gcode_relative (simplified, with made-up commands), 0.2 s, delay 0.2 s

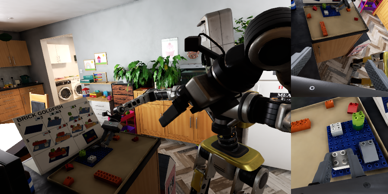R 520 -379 970, 66 40 -63, 51 -86 0, 30. L 457 171 1283, 1 -74 -68, -100 -5 3, 110. Base. Camera 703 418 1413, -49 -84 -25, -85 52 -7

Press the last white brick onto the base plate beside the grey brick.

T1 G91 G1 X0.5 Y0.2 Z-6.6 A0.0 B0.0 C0.0 S0.0
